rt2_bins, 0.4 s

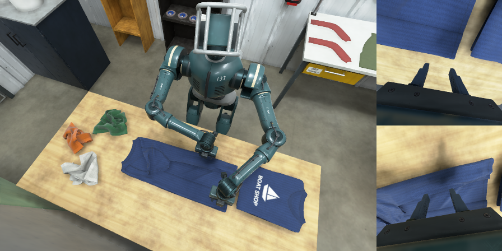R 420 92 926, 1 2 -100, 0 100 2, 51. L 629 224 937, 18 -1 -98, 2 100 -1, 50. Base. Camera 765 141 1936, -43 -18 -88, -34 94 -3

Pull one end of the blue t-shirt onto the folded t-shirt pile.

0 128 128 128 128 128 128 138 128 128 128 128 128 128 140 128 172 128
